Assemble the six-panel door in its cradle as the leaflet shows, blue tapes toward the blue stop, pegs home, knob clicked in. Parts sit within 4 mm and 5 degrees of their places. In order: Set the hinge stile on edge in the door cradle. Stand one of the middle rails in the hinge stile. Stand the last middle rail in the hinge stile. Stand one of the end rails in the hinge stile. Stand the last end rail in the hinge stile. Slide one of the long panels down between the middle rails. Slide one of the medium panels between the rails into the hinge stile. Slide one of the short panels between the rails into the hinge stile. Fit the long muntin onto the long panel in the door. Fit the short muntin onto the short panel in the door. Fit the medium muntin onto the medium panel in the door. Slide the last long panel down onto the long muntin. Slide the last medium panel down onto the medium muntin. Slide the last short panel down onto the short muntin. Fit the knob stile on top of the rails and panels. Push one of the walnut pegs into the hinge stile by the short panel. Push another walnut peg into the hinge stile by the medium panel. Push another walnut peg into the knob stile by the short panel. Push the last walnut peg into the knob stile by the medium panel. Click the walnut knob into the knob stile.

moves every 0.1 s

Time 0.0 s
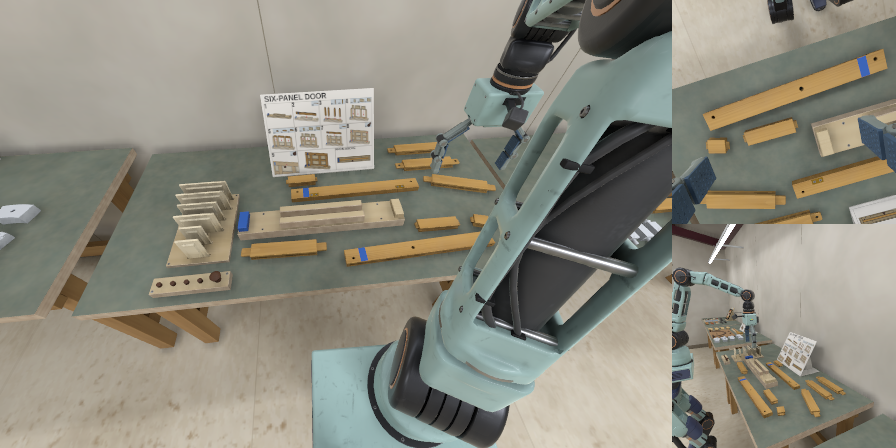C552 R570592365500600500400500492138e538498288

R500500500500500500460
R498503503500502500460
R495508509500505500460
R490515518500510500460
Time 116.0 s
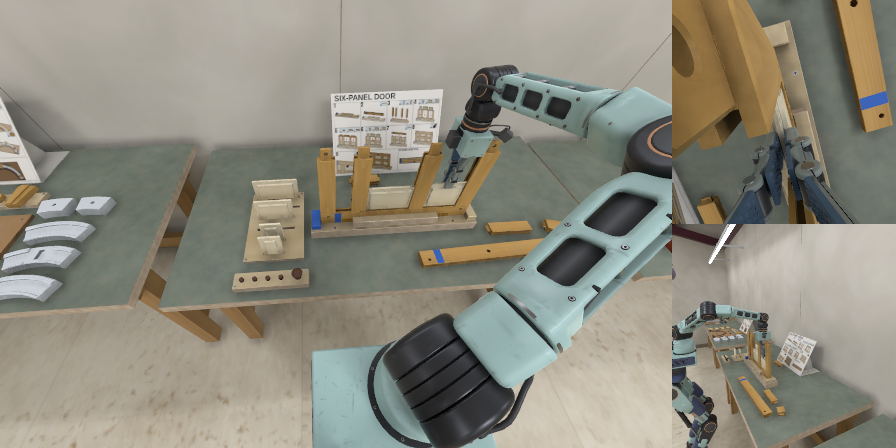C552 R581630396501600501508501400006e595545310

hold
hold
hold
hold
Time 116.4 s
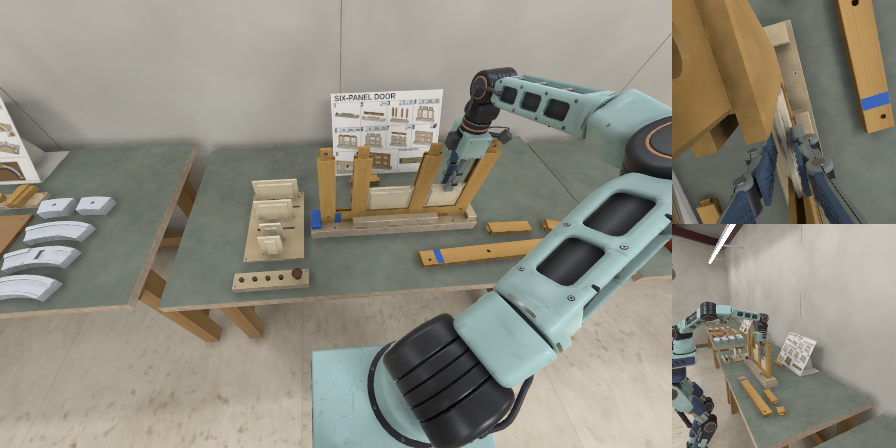C552 R581631396501600501508501400019e595545310

hold
hold
R499491499e501499498
R500482497
R501478489
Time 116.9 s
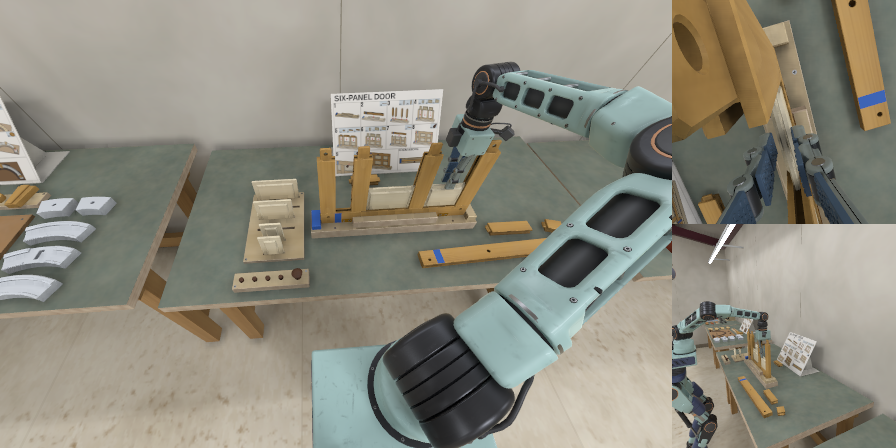C552 R581628395501600501508501400019e595544309

R502479480
R502482472
R498485468500500502500
R486487468499498506500
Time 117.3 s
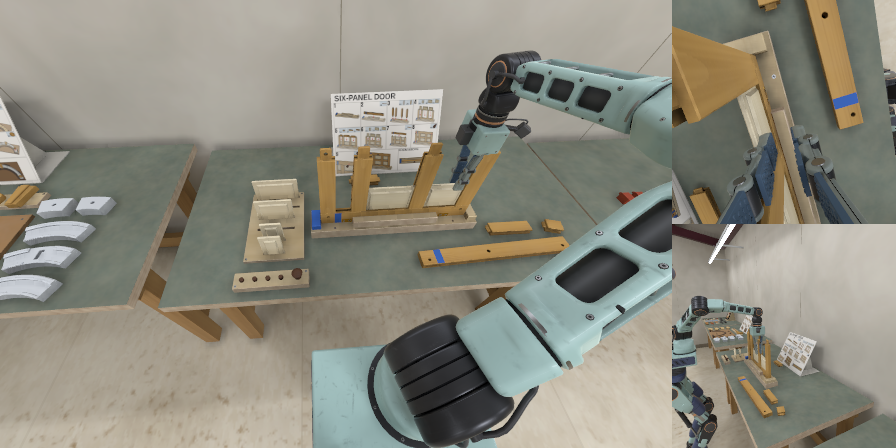C552 R581620384500600502508502400019e596536298

R472488471499497510507e509497475
R460489473499496513500e510501478
R454490474499495514500e509503482
R449491476499495515500e508505487
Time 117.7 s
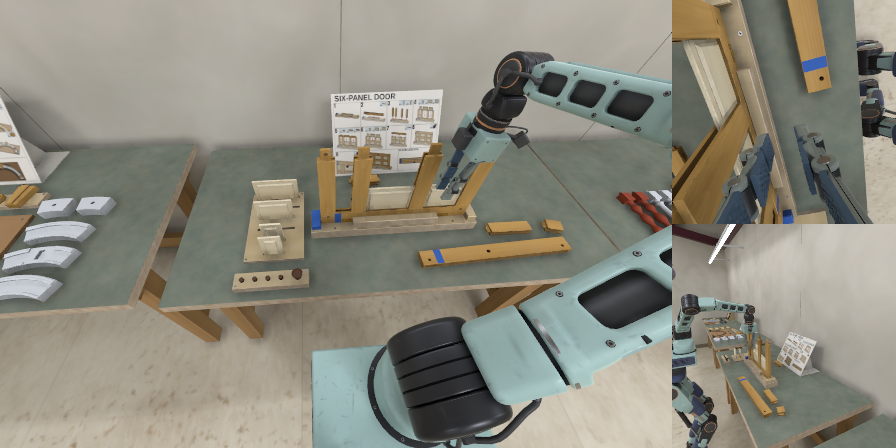C552 R565615372484599501513503401026e600535288

R447493478498495514500e507507491
R447495482499496513500e505508497
R445497484499497512500e504507502
R445500487499497509500e501505508
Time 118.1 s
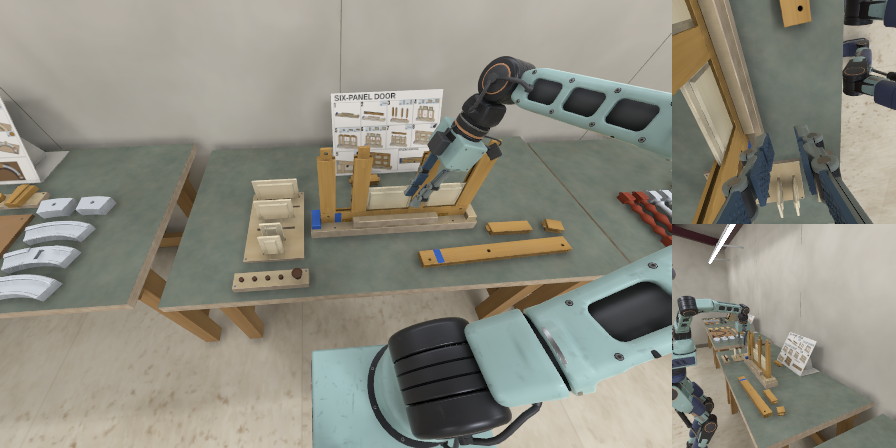C552 R542612364466594498518505402026e602537285

R444502489499497507500
R443504491499498506500
R445506493
R444509495e484492526
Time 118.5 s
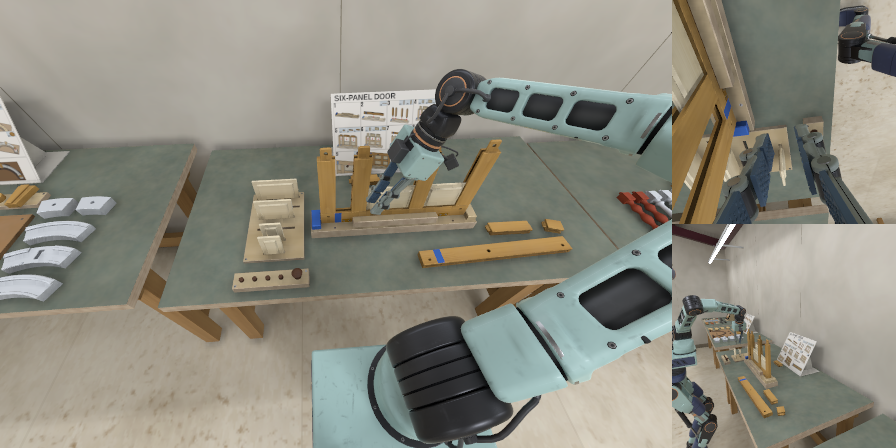C552 R521614360460591496521505402026e598535293

R444511496500501499500e478489530
R446512498500502497500
R447514499501502495500
R447517500501502493500
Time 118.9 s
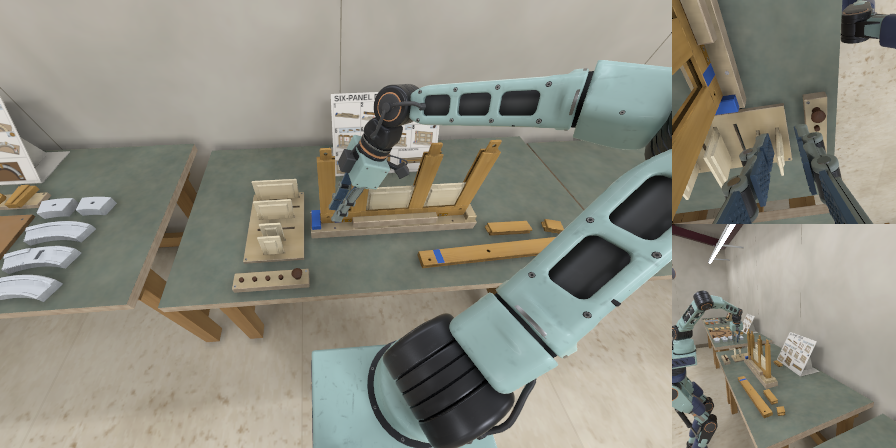C552 R497619358463593496519504402026e584529307

R447519501501503492500
R448520503501504491500e440488536
R450521503501504490500e437494534
R451523503501504489500e432499532
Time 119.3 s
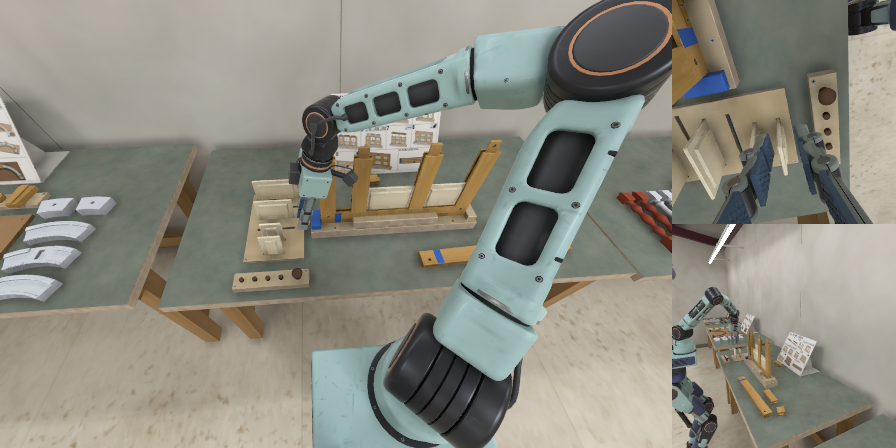C552 R472629358477597498515501401026e558524323

R451525504501504488500e429505530
R453526504502504488500e430513527
R458525504502504488500
R470519503502503491500
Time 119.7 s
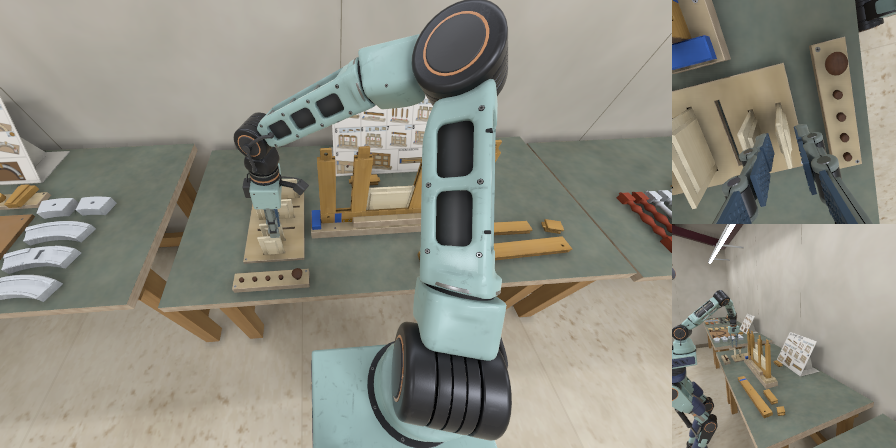C552 R452640360495600499509500400026e529529335

R481512502502502495500
R491506502
hold
hold
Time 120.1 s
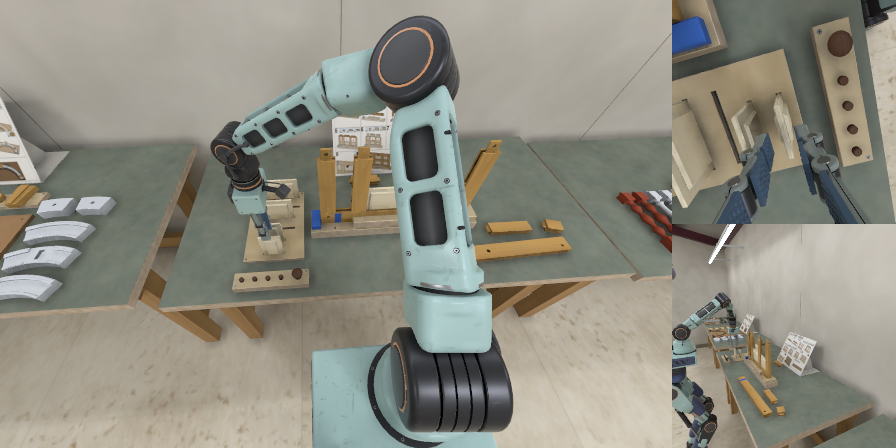C552 R447643360500600501507501400026e521532336

hold
R500508500
R500515500
R500516500
